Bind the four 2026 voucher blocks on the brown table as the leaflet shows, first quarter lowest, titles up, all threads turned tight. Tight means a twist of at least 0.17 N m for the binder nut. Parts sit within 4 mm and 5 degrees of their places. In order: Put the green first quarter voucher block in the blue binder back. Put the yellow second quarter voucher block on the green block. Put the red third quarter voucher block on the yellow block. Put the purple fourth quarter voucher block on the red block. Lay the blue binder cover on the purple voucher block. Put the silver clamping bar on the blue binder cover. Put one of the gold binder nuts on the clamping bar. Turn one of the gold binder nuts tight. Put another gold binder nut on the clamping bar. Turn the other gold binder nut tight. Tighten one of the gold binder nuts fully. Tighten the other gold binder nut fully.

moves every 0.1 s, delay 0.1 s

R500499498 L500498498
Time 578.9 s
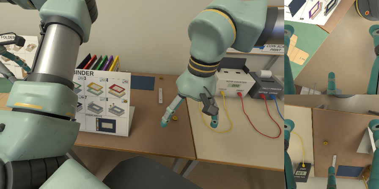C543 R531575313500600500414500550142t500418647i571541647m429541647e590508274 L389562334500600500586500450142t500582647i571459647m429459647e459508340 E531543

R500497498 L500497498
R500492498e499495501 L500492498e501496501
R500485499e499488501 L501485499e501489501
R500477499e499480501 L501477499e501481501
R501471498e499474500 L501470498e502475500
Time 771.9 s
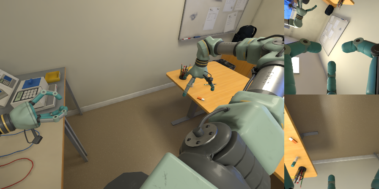C540 R572612398500600500403500525142t500399634i588551634m412550634e596535334 L422586338570517569454585525042t500529633i525485633m475486633e378571227 E451540

hold
R500503498e498507502 L500503498e501505503
R500510498e498514502 L500510498e501512502
R500520498e499524502 L500520498e501522502
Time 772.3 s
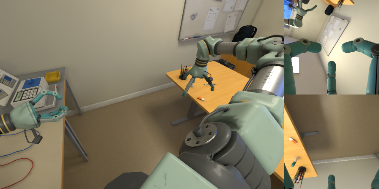C540 R572612398500600500403500525142t500399634i588551634m412550634e596535334 L422587338570517569454585525042t500529633i525485633m475486633e378571227 E451540

R500528498e498531503 L500528498e502530503
R500533498e498534503 L500533498e502534503
R500533498e498534503 L500533498e502534503
R500529498e499533502 L500529498e502531503
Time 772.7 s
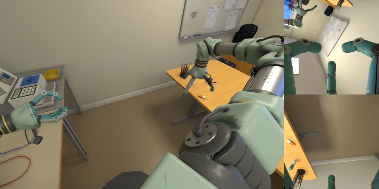C540 R572613399500600500403500525142t500399634i588551634m412550634e596536334 L422588338570518569454585525042t500529633i525485633m475486633e378572227 E451540

R500522498e499529502 L501522498e501525503
R500513498e499522501 L501513498e500517503
hold
hold
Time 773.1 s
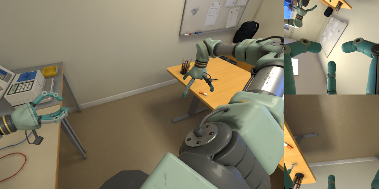C541 R572613398500600500403500525142t500399634i588551634m412550634e596536334 L422588338570517569454585525042t500529633i525485633m475486633e378572227 E451540

R501498498
hold
hold
hold
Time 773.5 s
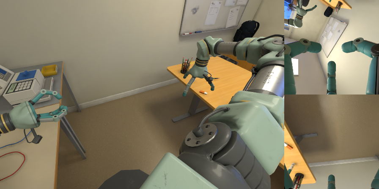C540 R572612398500600500403500525142t500399634i588551634m412550634e596535334 L422586338570517569454585525042t500529633i525485633m475486633e378571227 E451540

E503501
E516501
E539503
E567504
E596506
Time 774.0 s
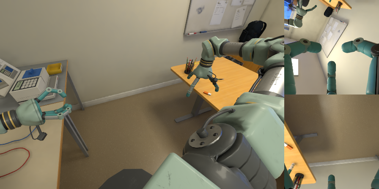C541 R581612394500600500405500530142t500399634i588551634m412550634e601535328 L428586342573517566455585527042t500529633i525485633m475486633e378571233 E454541

E622507
E644508
E662509
E674510
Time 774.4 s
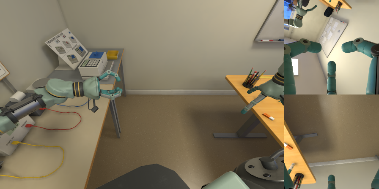C542 R645611342500600500427500569142t500399634i588551634m412550634e634534274 L484586362595517527472585544042t500529633i525485633m475486633e392570286 E480542

E680510
E679510
E673510
E661509
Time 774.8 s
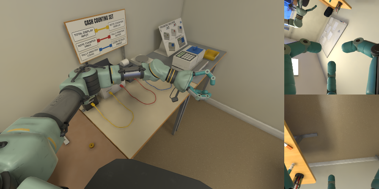C545 R683610216500600500492500600142t500399634i588551634m412550634e629534172 L577585338588517457509585552042t500529633i525485633m475486633e457569343 E522544

E644508
E622507
E595506
E565504
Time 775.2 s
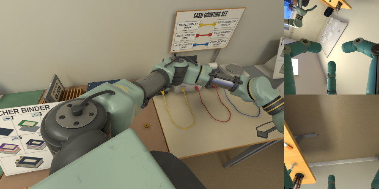C546 R638610110500600500553500585142t500399634i588551634m412550634e569533106 L626584271545517413538585536042t500529633i525485633m475486633e532569346 E559546

hold
hold
hold
hold
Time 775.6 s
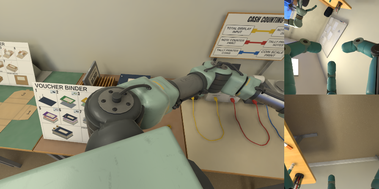C547 R608609082500600500570500571142t500399634i588551634m412550634e540533094 L631584242525517405545585527042t500529633i525485633m475486633e557568336 E571547

hold
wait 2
L488503508501501503500
L476508515503502506500
L460516526505504510500
